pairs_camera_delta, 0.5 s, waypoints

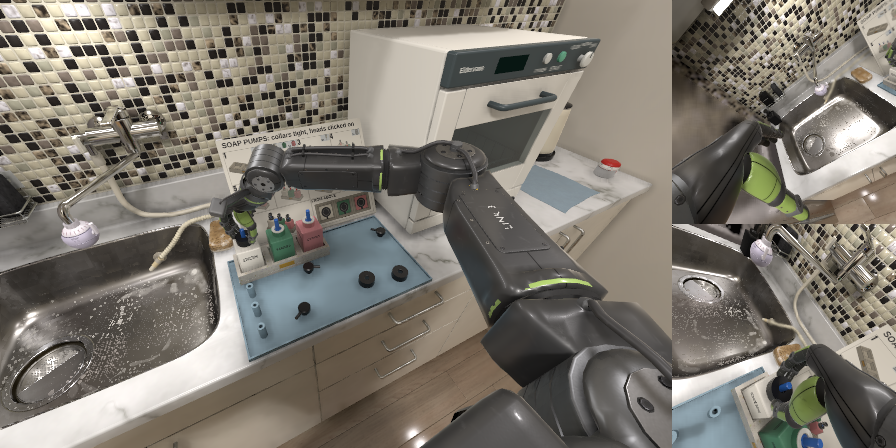R -213 27 615, 0 76 65, -86 -33 39, 32, tips 14 24 124, 24 71 125, 6 72 125, -10 43 56, -22 42 51. L -532 90 104, 0 75 66, 47 58 -67, 96, tips 15 12 123, 21 -106 124, 4 -106 125, -13 -107 122, -28 -104 102. Base. Head -28 41. Camera 1405, 0 -75 -66

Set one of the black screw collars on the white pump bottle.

R: position x=-2 y=+1 z=+1 rotation rx=-0.1 ry=+40.0 rz=+34.6 grip=-14 thumb thumb_x=+4 thumb_y=+18 thumb_z=-5 index index_x=-2 index_y=-10 index_z=-2 middle middle_x=+0 middle_y=-9 middle_z=-2 ring ring_x=+0 ring_y=+0 ring_z=+1 little little_x=+1 little_y=-1 little_z=+1 | L: position x=+0 y=+0 z=+0 rotation rx=+0.0 ry=+0.0 rz=+0.0 | base forward=+0 left=+0 turn_left=+0.0
